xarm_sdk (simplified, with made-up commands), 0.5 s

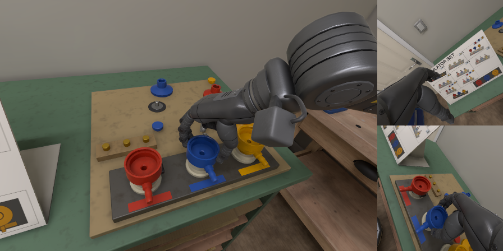R 385 -161 88, -1 0 -100, 84 55 0, 53, tips 14 13 124, 24 82 125, 6 82 125, -10 43 56, -22 41 51. L 329 401 332, 0 0 -100, -100 0 0, 96, tips 15 12 123, 21 -106 124, 4 -106 125, -13 -107 122, -28 -104 102. Base. Head -22 30. Camera 203 -33 346, 66 -32 -68, -36 -93 9
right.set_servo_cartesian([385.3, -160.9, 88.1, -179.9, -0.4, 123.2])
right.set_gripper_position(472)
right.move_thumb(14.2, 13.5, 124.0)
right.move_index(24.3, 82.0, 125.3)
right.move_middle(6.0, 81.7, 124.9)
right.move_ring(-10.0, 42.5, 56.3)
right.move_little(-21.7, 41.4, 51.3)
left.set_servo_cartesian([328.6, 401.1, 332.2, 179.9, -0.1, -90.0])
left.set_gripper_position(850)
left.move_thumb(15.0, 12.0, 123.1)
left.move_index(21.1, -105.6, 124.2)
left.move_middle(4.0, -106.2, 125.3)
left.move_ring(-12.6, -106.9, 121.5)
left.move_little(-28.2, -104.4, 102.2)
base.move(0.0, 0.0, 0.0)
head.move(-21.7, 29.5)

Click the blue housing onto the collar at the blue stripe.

right.set_servo_cartesian([383.9, -160.9, 88.6, -179.7, -0.4, 123.4])
right.set_gripper_position(621)
right.move_thumb(14.3, 2.5, 124.0)
right.move_index(23.5, 92.7, 125.2)
right.move_middle(6.1, 92.7, 124.9)
right.move_ring(-10.0, 41.5, 58.8)
right.move_little(-21.7, 40.4, 53.8)
left.set_servo_cartesian([328.6, 400.9, 333.0, 180.0, 0.0, -90.0])
base.move(-0.1, 0.0, 0.0)
head.move(-21.6, 29.6)
